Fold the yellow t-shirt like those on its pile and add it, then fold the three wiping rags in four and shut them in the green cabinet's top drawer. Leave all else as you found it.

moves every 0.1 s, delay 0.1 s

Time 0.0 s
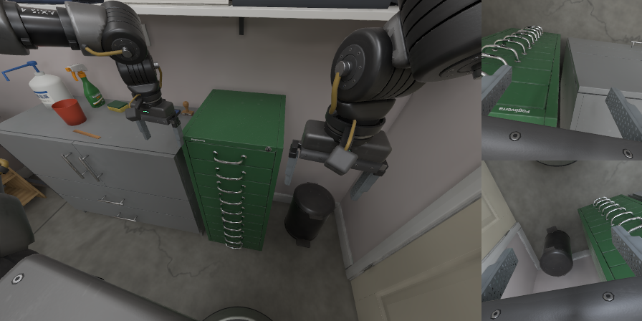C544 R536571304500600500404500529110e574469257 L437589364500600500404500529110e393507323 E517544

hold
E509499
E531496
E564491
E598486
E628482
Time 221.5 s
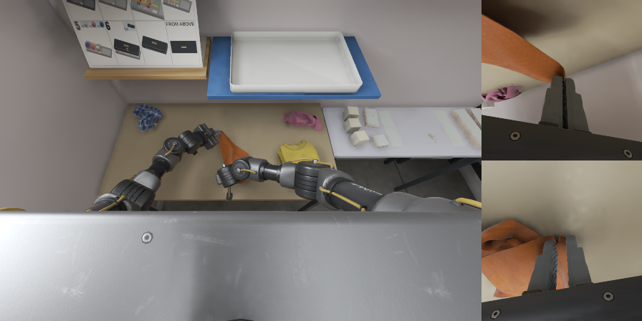C564 R484712331495594534403503476010e550622295 L470692383545562565441467573002e419630281 E500564

R500502499500500500497
hold
R499502499499500500497
hold
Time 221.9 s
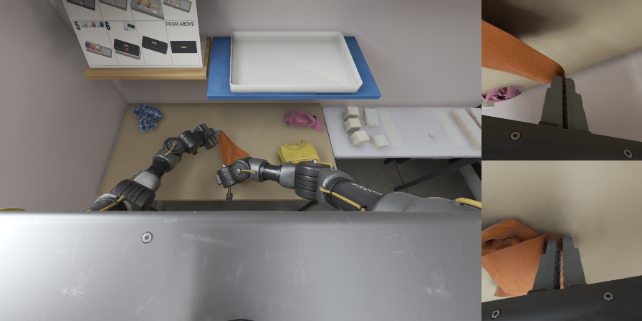C564 R484712331495594534403504476001e549622295 L470692383545562565441467573002e419630281 E500564

hold
R499502499
hold
R500502499500500501508
hold
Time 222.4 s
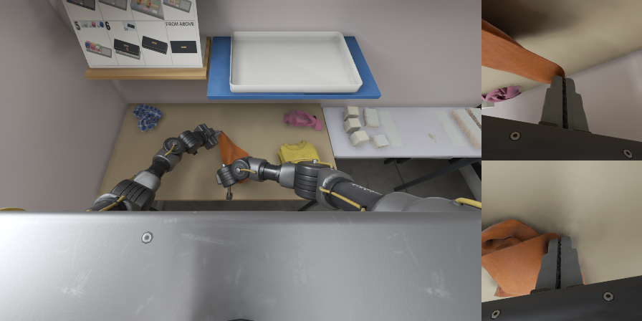C564 R484712331495594534403504476001e549622295 L470692383545562565441467573002e419630281 E500564

R501502499
hold
R502502500
hold
R503502500
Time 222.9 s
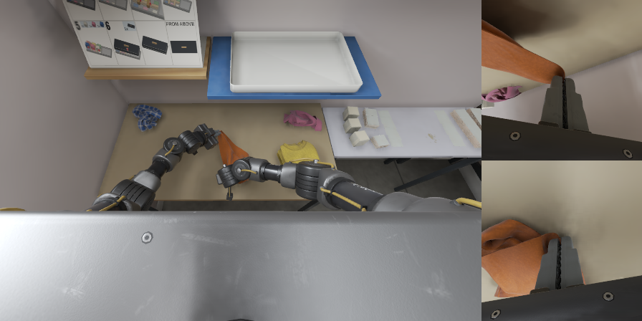C564 R484712331494594534403503476002e550622295 L470692383545562565441467573002e419630281 E500564

hold
hold
R504502500
hold
R504502500
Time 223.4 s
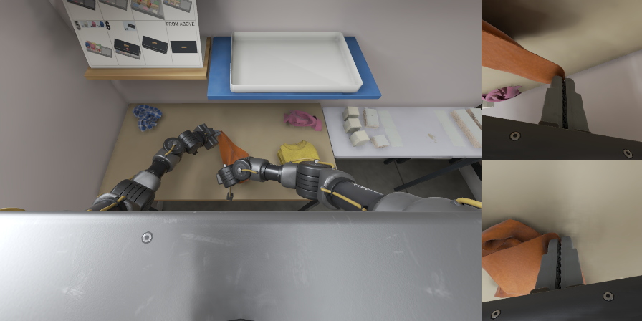C564 R485712331494594534403503476002e551622295 L470692383545562565441467573002e419630281 E500564

R504502500
R504502501
R504502501
R504502501
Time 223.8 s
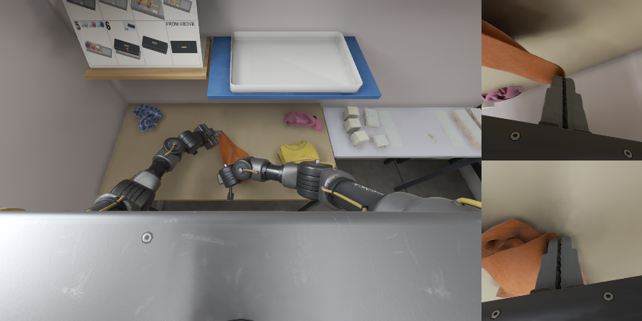C564 R485712331494594534403503476002e551622295 L470692383545562565441467573002e419630281 E500564

hold
hold
R503502500
hold
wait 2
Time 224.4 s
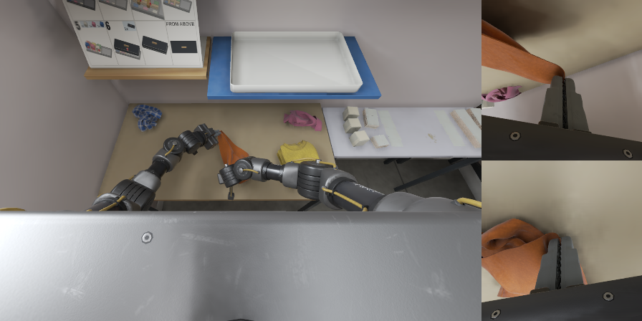C564 R486712331494594534403503476002e552622295 L470692383545562565441467573002e419630281 E500564

R503502500500500499490
hold
hold
R502502500
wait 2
R502494498501495501500e510497506 L498498497497495496500
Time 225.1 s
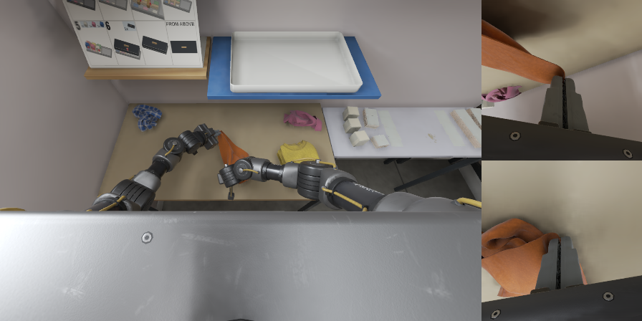C564 R486712331494594534403503476001e552622295 L470692383545562565441467573002e419630281 E500564

R501486497502491503500e520495510 L495495495494490491500
R500479496502487505500e528493512 L494494492493487488500
R500477495502487505500e527493511 L494492492493487488500
R500477494502487505500e526492510 L494493491493487488500
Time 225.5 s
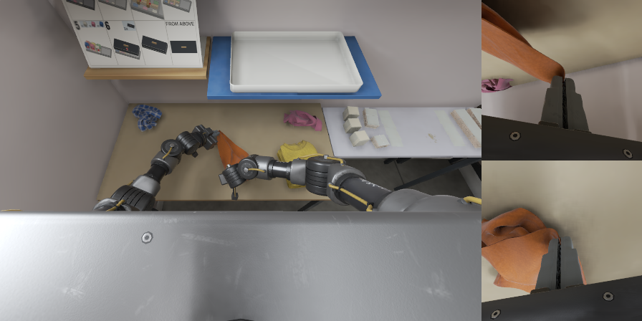C564 R486707330487593535406500465001e557621298 L468690381544561566429478567002e419632278 E500564

R499477494502487505500e525491510 L493493492493486488500
R499478494502487506500e524490510 L493494491493486488500
R500477494502487505500 L493493490493487488500
R504477494503489504500 L491489486495489489500
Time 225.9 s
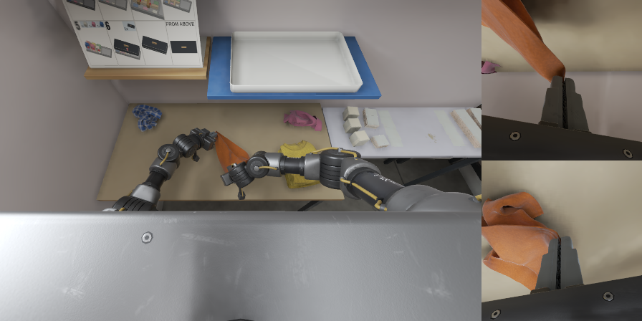C564 R486698328475590535414495449001e567618302 L466688378542561568416496555002e421635271 E500564

R508476493503491503500 L489486480496491490500
R511477492503493502500 L487483477497492491500
R512477491503493502500 L487482476497493491500
R512477492504493502500e523489506 L487483476497493491500
